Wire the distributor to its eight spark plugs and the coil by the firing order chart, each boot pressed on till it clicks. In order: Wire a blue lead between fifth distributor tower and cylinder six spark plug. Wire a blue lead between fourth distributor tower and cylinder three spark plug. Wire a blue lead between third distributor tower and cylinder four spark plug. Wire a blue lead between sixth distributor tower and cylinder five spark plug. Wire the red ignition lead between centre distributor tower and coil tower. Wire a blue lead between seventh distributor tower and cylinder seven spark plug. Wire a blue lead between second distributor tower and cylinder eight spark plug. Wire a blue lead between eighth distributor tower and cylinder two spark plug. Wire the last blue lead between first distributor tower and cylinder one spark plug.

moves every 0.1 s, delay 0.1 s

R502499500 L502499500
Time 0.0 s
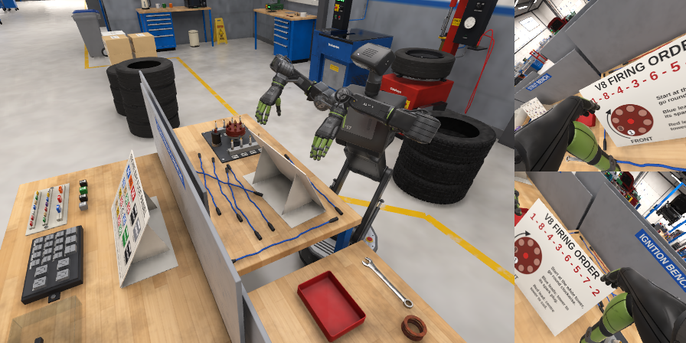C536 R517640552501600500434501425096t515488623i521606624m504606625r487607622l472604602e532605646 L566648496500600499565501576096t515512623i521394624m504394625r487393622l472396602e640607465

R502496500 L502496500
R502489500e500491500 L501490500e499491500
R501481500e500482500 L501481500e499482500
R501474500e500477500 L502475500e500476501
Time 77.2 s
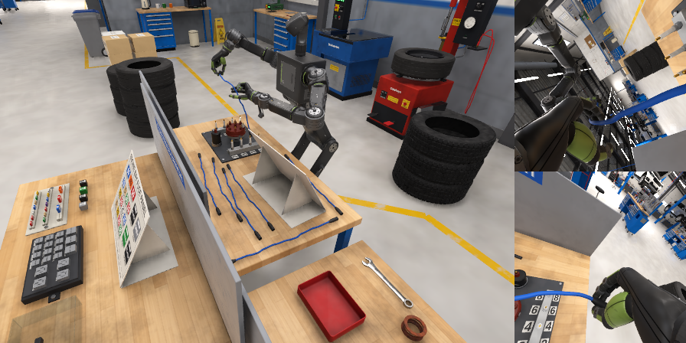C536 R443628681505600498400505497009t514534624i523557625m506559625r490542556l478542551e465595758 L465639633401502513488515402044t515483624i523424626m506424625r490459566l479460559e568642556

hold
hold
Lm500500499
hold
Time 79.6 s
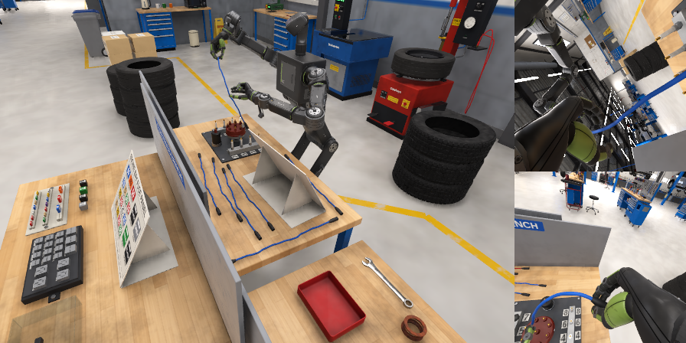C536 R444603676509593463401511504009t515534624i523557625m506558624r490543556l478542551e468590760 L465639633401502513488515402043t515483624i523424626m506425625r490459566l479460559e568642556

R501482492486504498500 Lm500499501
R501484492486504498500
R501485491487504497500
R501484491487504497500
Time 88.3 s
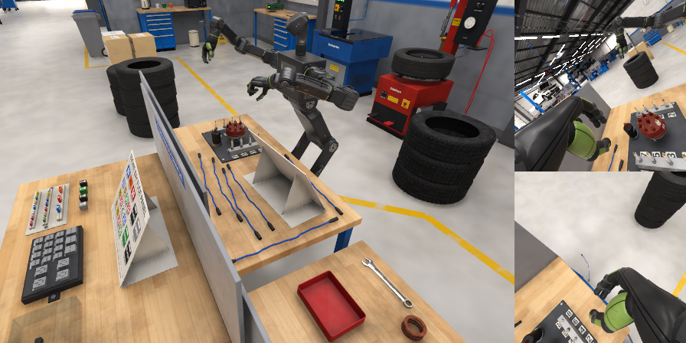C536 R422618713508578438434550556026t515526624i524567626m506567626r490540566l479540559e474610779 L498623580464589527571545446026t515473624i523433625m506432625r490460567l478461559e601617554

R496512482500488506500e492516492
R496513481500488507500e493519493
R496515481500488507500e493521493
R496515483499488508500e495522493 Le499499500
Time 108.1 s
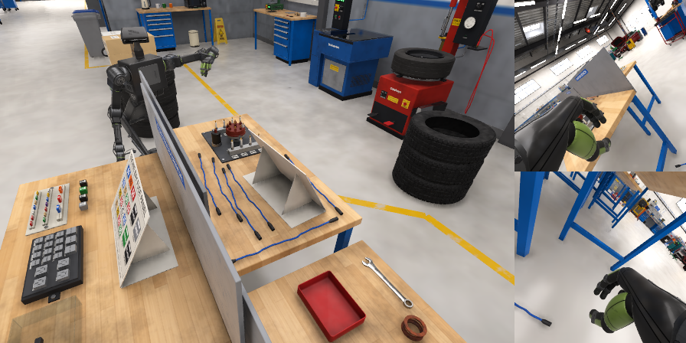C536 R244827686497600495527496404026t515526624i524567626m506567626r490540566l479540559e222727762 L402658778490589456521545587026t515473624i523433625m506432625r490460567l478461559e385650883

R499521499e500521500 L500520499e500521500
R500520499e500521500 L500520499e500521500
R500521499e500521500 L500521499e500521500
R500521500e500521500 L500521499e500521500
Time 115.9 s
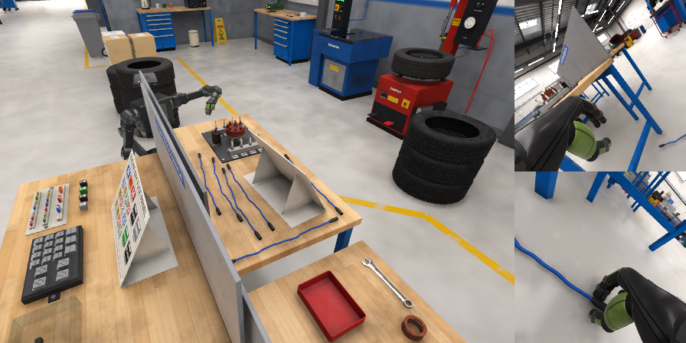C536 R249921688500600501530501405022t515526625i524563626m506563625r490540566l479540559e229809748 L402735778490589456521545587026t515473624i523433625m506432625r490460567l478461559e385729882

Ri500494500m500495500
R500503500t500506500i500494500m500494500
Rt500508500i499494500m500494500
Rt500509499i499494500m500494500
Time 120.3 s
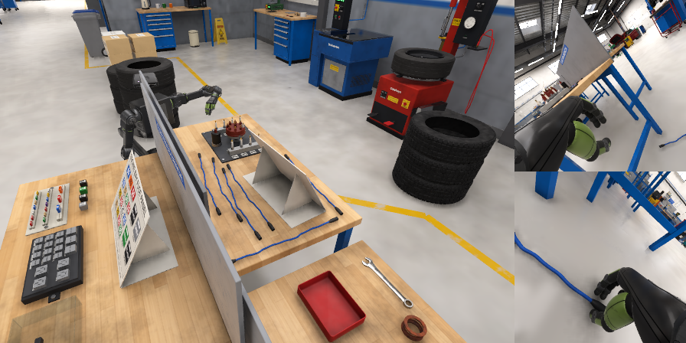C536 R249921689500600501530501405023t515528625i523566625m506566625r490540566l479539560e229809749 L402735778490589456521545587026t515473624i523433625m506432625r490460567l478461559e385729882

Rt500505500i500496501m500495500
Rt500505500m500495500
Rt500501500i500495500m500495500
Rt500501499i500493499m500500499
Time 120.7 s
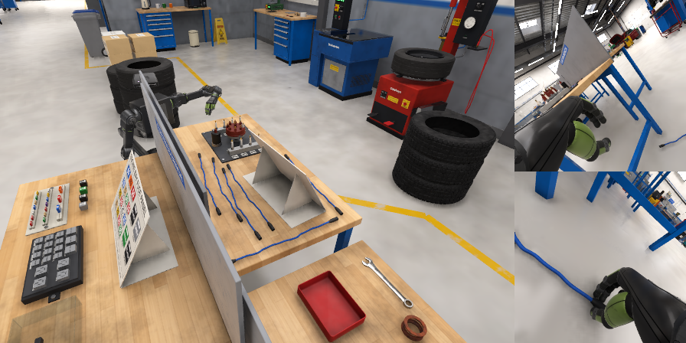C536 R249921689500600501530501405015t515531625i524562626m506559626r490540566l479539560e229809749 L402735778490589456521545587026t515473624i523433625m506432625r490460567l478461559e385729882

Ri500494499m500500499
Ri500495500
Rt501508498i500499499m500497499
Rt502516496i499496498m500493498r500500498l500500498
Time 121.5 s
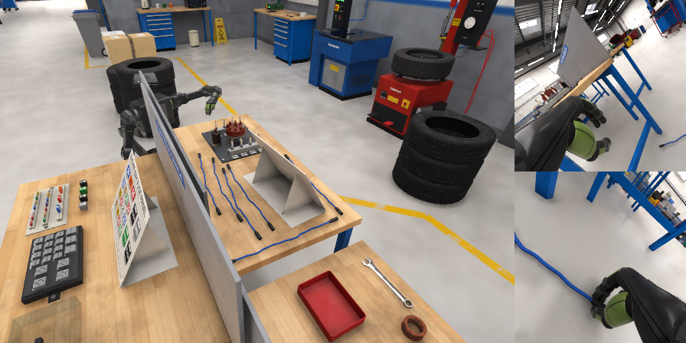C536 R249921689500600501530501405010t515533625i523557625m507559625r490540563l479539557e229809749 L402735778490589456521545587026t515473624i523433625m506432625r490460567l478461559e385729882

Rm499493497r500500497l500500498
Rr500500497l500500498
hold
Rr500501498l500501498
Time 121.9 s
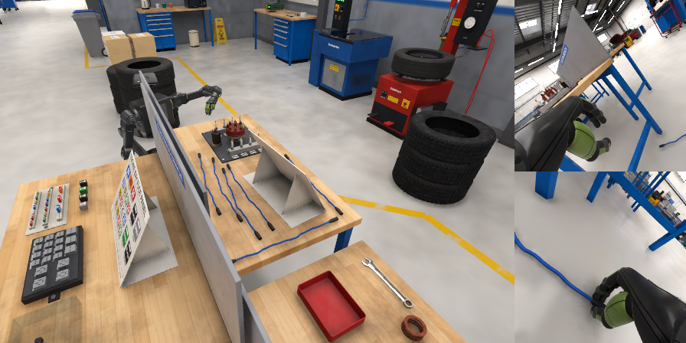C536 R249921689500600501530501405010t515533625i523557625m506558625r491540559l479540554e229809749 L402735778490589456521545587026t515473624i523433625m506432625r490460567l478461559e385729882

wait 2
Rt501509498i499496499m500495498l500500499
Rt500502500i500499500m500499500l500500501
Rt500499500i500502500m500502500l500500501
Rt500497500i500504500m500504500
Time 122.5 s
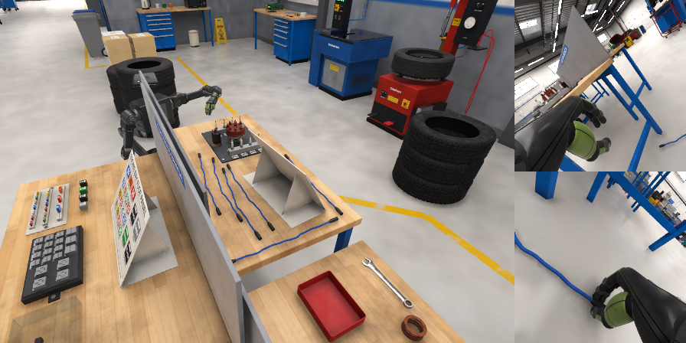C536 R249921689500600501530501405011t515532625i523557626m506559626r491541558l478541552e229809749 L402735778490589456521545587026t515473624i523433625m506432625r490460567l478461559e385729882

Rt500494500i500508500m500507500r500499501
Rt500492499i500508500m500507500r500500502l501498503
Rr499501505l500499504
Rt500495499r499500504
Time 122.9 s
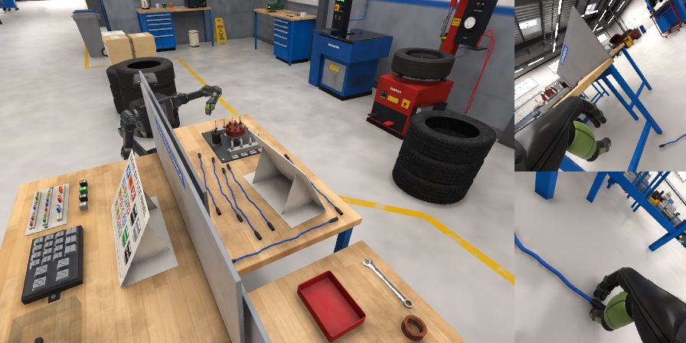C536 R249921689500600501530501405023t515527625i523565625m506566626r491540559l479540554e229809749 L402735778490589456521545587026t515473624i523433625m506432625r490460567l478461559e385729882

Rt500501500l500500503
Rr500500502
R500499500t500503501r500500502
R500495500r500500502l501500501
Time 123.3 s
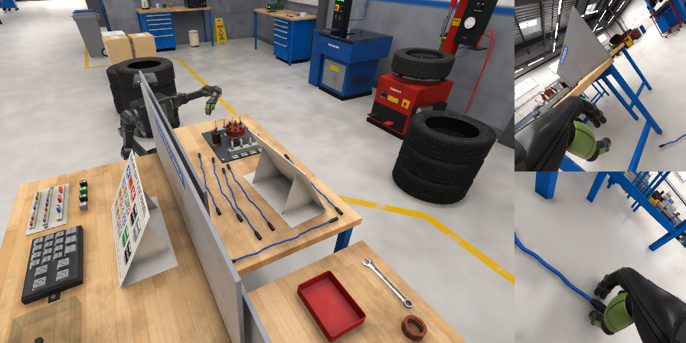C536 R249921689500600501530501405028t515524624i523567625m506568625r490540563l478539558e229809748 L402735778490589456521545587026t515473624i523433625m506432625r490460567l478461559e385729882

R499490501t500501500r500500502
R499485502l500500501
R498483505
R496482507
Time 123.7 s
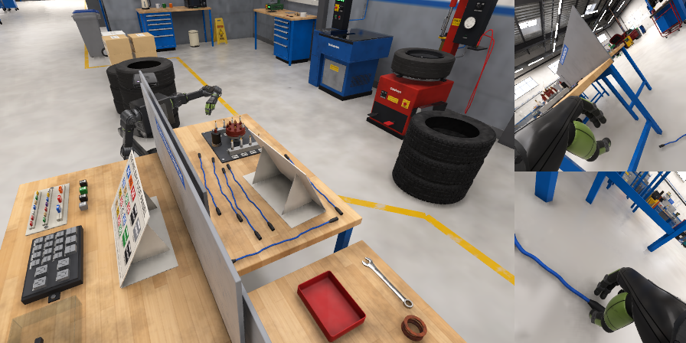C536 R249917689500600501530501405026t515526624i523567625m506568626r490541565l479539559e226809753 L402735778490589456521545587026t515473624i523433625m506432625r490460567l478461559e385729882

R496484508500500501500
R498490505
hold
hold
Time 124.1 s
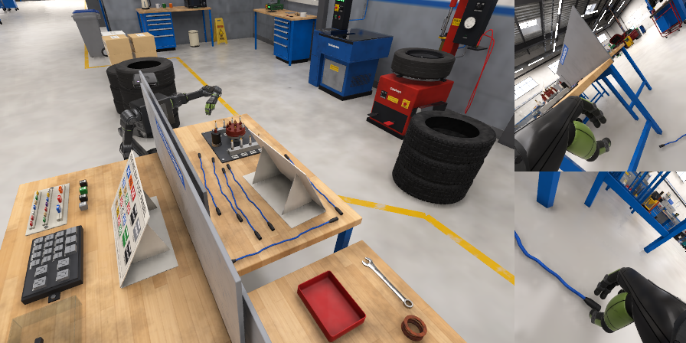C536 R248911692499600501530501405026t515526624i523567625m506568626r490541566l478539560e223807761 L402735778490589456521545587026t515473624i523433625m506432625r490460567l478461559e385729882

hold
R500500500
hold
R501501501
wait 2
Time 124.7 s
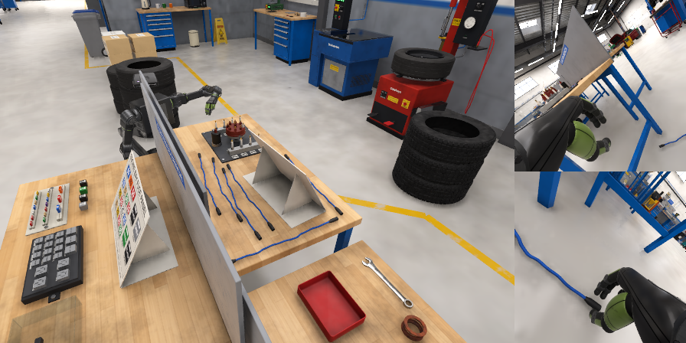C536 R248911692499600501530501405026t515526624i523567625m506568626r490541566l478539560e223807761 L402735778490589456521545587026t515473624i523433625m506432625r490460567l478461559e385729882

hold
R500505496500501499500
R501511493500503499500
R501515493
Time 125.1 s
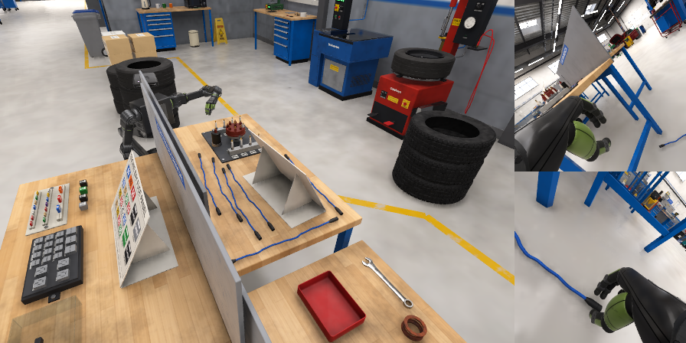C536 R248912691500600501529501404026t515526624i523567625m506568626r490541566l478539560e223807760 L402735778490589456521545587026t515473624i523433625m506432625r490460567l478461559e385729882

R502516495500502500500
R501515497
R501514499
R500511500
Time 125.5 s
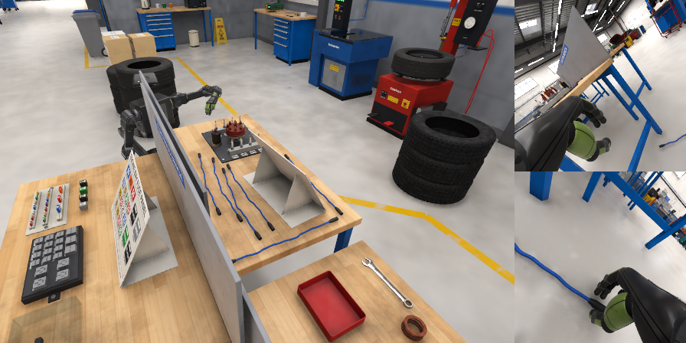C536 R249919689500600501527501404026t515526624i523567625m506568626r490541566l478539560e229809753 L402735778490589456521545587026t515473624i523433625m506432625r490460567l478461559e385729882

R500508500
R500504500
hold
Rt500502500
hold
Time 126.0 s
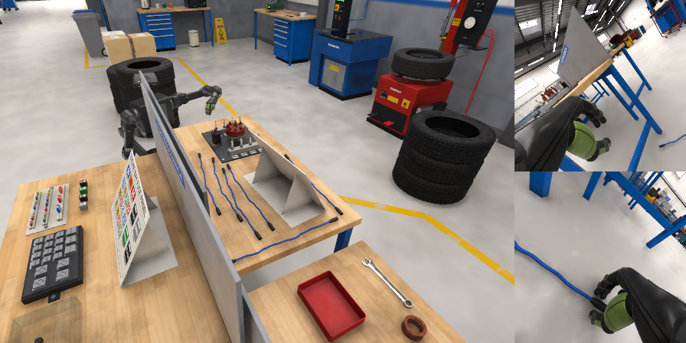C536 R249921689500600501527501404028t515525624i523567625m506568626r490541566l478539560e231810750 L402735778490589456521545587026t515473624i523433625m506432625r490460567l478461559e385729882

Rt500505500i500495500m500495500
R499503502
R499502502i500495500m500494500
Rt500506500i500495500m500494500
Rt500506500i500495500m500494500
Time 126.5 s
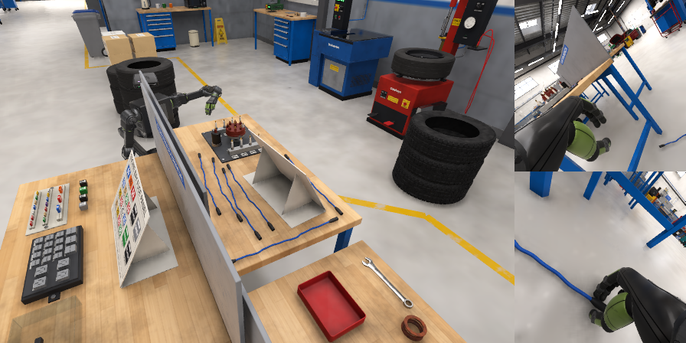C536 R249921689500600501527501404021t515526625i523562625m506563626r490541566l478539560e230810750 L402736778490589456521545587026t515473624i523433625m506432625r490460567l478461559e386729882

Rt500507500i500495500m500494500
Rt500508500i500494500m500494500
Rt500509499i500494500m500494500
Rt500507498m500498499
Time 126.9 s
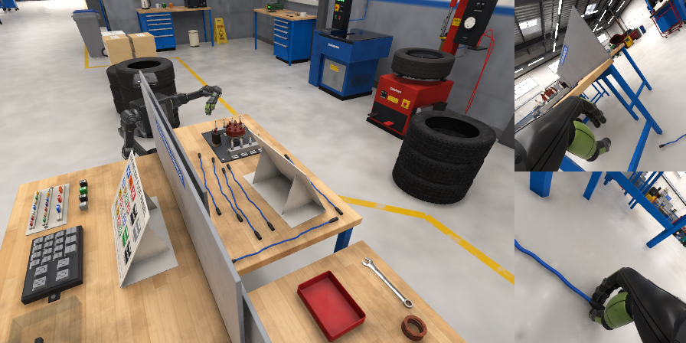C536 R249921689500600501527501404014t515527626i523556626m506556626r490541566l478539560e230810750 L402735778490589456521545587026t515473624i523433625m506432625r490460567l478461559e386729882

Rt500514496i499497498m499496497l501500499
Rt501522494i498494497m499493496r500500497l501500497
Rt502527491i498492496m499491495
Rr500500497l501500497
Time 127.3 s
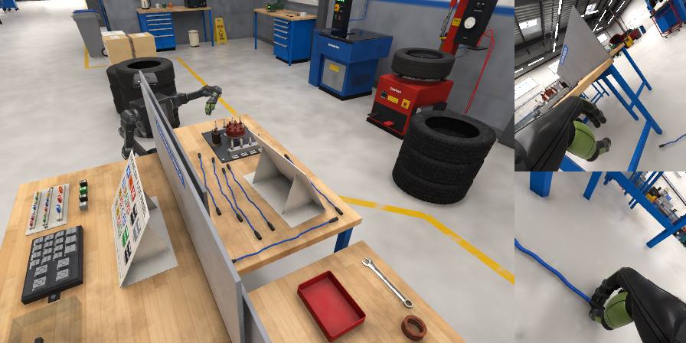C536 R249921689500600502527501404011t516528625i523554625m506554625r490541565l479539558e230810750 L402735778490589456521545587026t515473624i523433625m506432625r490460567l478461559e386729882

Rr500500497l501501498
Rt501525492l501501498
R501501499m500491496r500500497l500500498
R501499499
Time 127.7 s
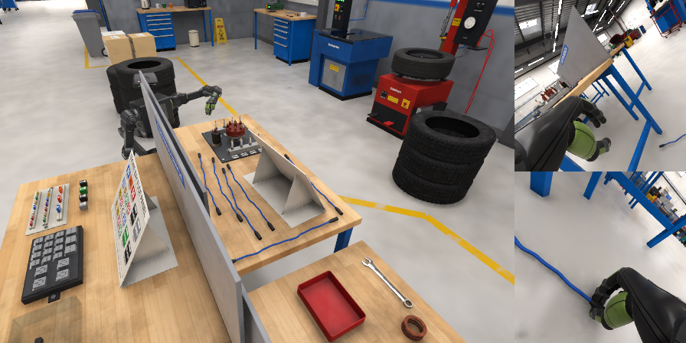C536 R248921690500600502527502404010t516529625i523554625m506554625r490541561l479540555e230810751 L402735778490589456521545587026t515473624i523433625m506432625r490460567l478461559e386729882

R500498499r500501497l500500498
R500497500
R500497500
Ri498490496m499489494r500501498l500501499
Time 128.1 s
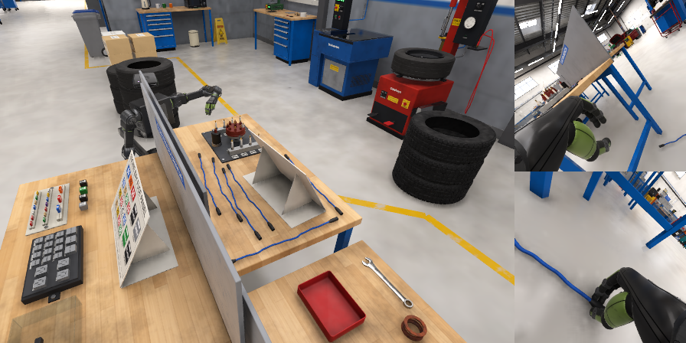C536 R249920689500600501527501404010t516530625i524555625m507555626r490541558l479540553e230810751 L402735778490589456521545587026t515473624i523433625m506432625r490460567l478461559e385729882

R500499500
hold
Rr499501499l500501499
Rt500512497i499495498m499494497r500501500
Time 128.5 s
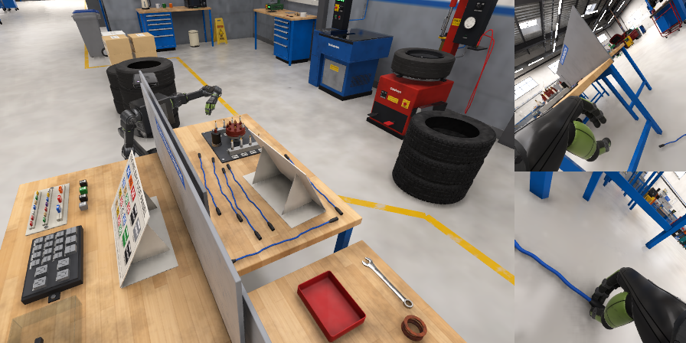C536 R249920689500600501527501404010t516530625i524554625m508555626r490542556l478541552e230810752 L402735778490589456521545587026t515473624i523433625m506432625r490460567l478461559e385729882

R500500500501500500500t500499500i499500500m500499500r500499500l500500501
Rt500498500i500502500m500502500r500499500l500499501
Rt500497500i500504500m500504500
Rt500492499i501513500m500514499r500500502l500500501
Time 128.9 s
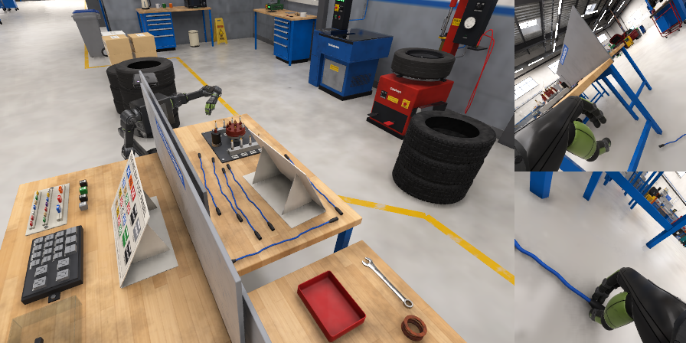C536 R249920689500600501527501404014t516527625i524556626m508556626r490542556l478541552e229810752 L402735778490589456521545587026t515473624i523433625m506432625r490460567l478461559e385729882

Rt500494499i500511500m499512499r500499504l500500503
R500501500t500500499m499507500l501499504
R500502500t499504500r500499506
R500502500l501498503
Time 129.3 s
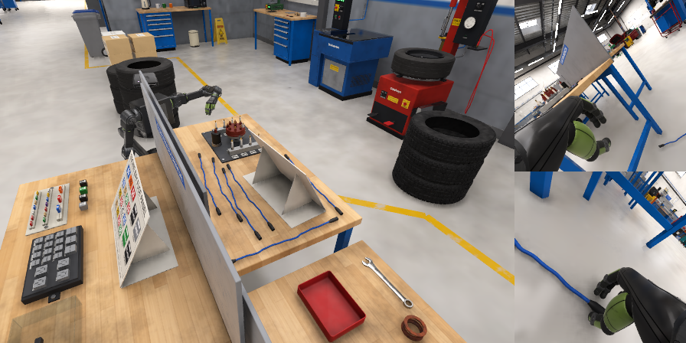C536 R249920689500600501527501404030t516523624i524567625m507568625r490541560l478540555e230810752 L402735778490589456521545587026t515473624i523433625m506432625r490460567l478461559e385729882

R500503500r500500504l501499503
R501503500r500500502
R501503500r500500502l500500502
R500500500
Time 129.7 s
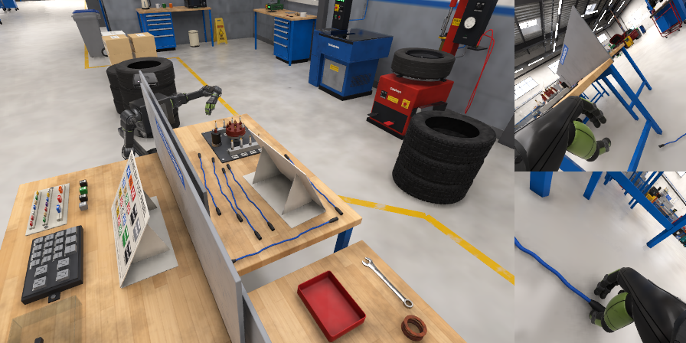C536 R249921689500600501527501404028t514525625i524568625m507568626r490540565l479539559e230810750 L402735778490589456521545587026t515473624i523433625m506432625r490460567l478461559e385729882

Rm499499500
hold
hold
hold
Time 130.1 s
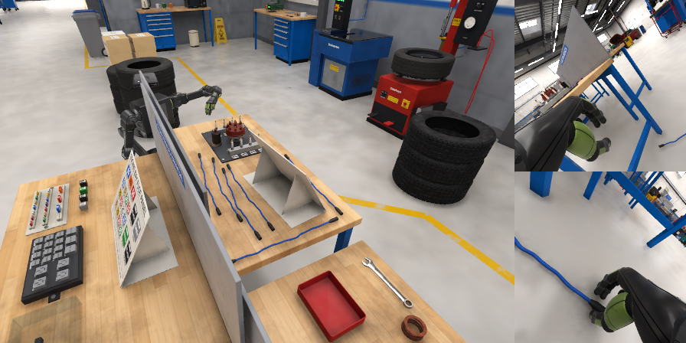C536 R248921689500600502527502404027t514526625i524568625m506567626r490540566l478539560e230810750 L402735778490589456521545587026t515473624i523433625m506432625r490460567l478461559e385729882

Rt501501499
Rt501507500i500495500m500495500
Rt500506500
Ri500495500m500494500
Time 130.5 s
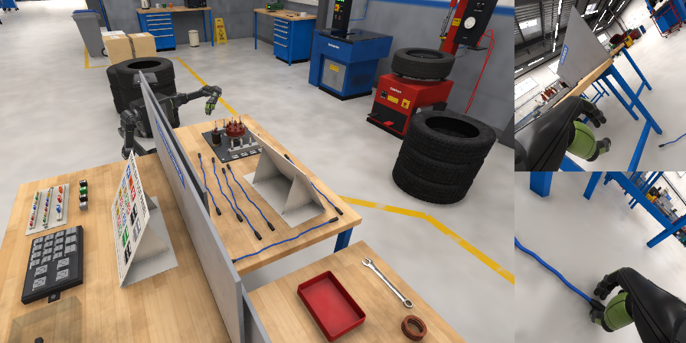C536 R249921689500600502527501404021t515529625i524565626m506564626r490540566l478539560e230810750 L402735778490589456521545587026t515473624i523433625m506432625r490460567l478461559e385729882

Rt500506500i500494500m500494500
Rt500505500i500495500m500494500
Rt500501500i500494500m500494500
Rt500501499i500494500m500500499
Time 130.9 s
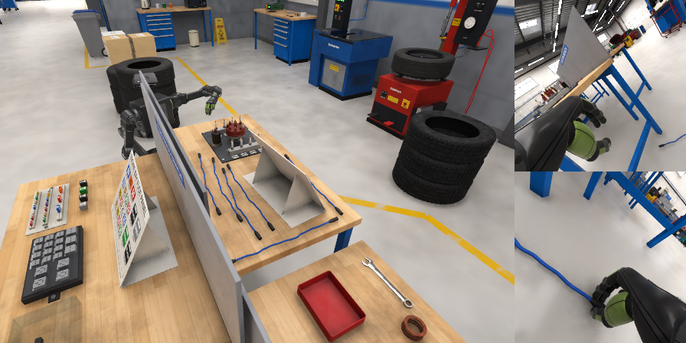C536 R249921689500600502527501404013t515531625i524559626m506559626r490540566l478539560e230810751 L402735778490589456521545587026t515473624i523433625m506432625r490460567l478461559e385729882

Rt501507498i500498499m500497498
Rt501516496i499497498m500494497r500500498l501501499
Rt502522493i498494497m500491496r500500497l501500497
Rt502524492i498491496m499489495r500500497l501500497
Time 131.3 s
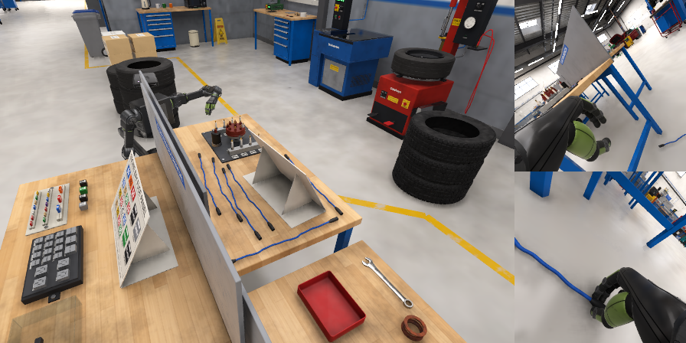C536 R249921689500600502527501404011t515532625i524558626m506558626r490540565l479539559e230810750 L402735778490589456521545587026t515473624i523433625m506432625r490460567l478461559e385729882

Rt502522492i498490496r500500497
Rr500500497l501500497
Rm500489495r500500497
hold
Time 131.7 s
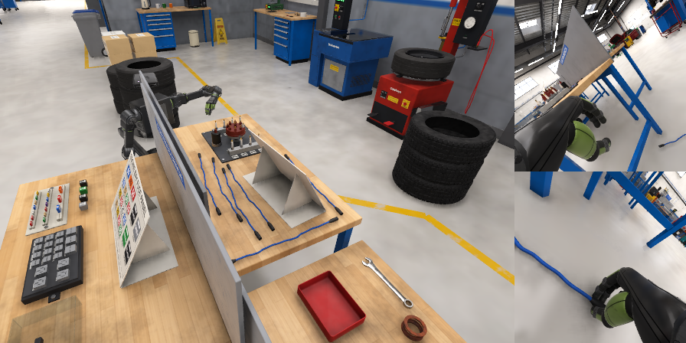C536 R249921690500600502527501404010t515533625i524557625m505558626r490540561l479539555e230810751 L402735778490589456521545587026t515473624i523433625m506432625r490460567l478461559e385729882

Rr500500497l500500498
R500498500 L500498499
R500495500e501495500 L500494499e500495500
R500492500r499501499l500501499e502491499 L500490499e500490500
